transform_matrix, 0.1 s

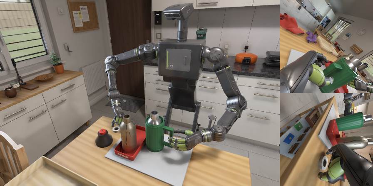R 460 -287 20, 55 -12 -83, 22 98 0, 45, tips 15 6 124, 15 90 126, 6 44 74, -10 40 66, -22 39 60. L 503 106 129, -5 -99 -14, -100 5 0, 50, tips 15 -14 125, 21 -80 125, 3 -79 125, -13 -80 122, -28 -82 110. Base. Camera 1141 280 703, -78 -43 -45, -46 88 -5
right matrix: -0.807 0.218 0.549 0.460 0.180 0.976 -0.123 -0.287 -0.563 -0.001 -0.827 0.020; gripper: 0.045; thumb: 0.015 0.006 0.124; index: 0.015 0.090 0.126; middle: 0.006 0.044 0.074; ring: -0.010 0.040 0.066; little: -0.022 0.039 0.060
left matrix: -0.004 -0.999 -0.054 0.503 -0.137 0.054 -0.989 0.106 0.991 0.003 -0.137 0.129; gripper: 0.050; thumb: 0.015 -0.014 0.125; index: 0.021 -0.080 0.125; middle: 0.003 -0.079 0.125; ring: -0.013 -0.080 0.122; little: -0.028 -0.082 0.110
base: 0.000 0.000 0.000

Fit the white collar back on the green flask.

right matrix: -0.806 0.218 0.550 0.464 0.180 0.976 -0.124 -0.289 -0.564 -0.001 -0.826 0.014; gripper: 0.043; thumb: 0.015 0.008 0.124; index: 0.015 0.087 0.126; little: -0.021 0.039 0.059
left matrix: -0.004 -0.999 -0.054 0.503 -0.136 0.054 -0.989 0.106 0.991 0.003 -0.137 0.129; middle: 0.003 -0.079 0.126
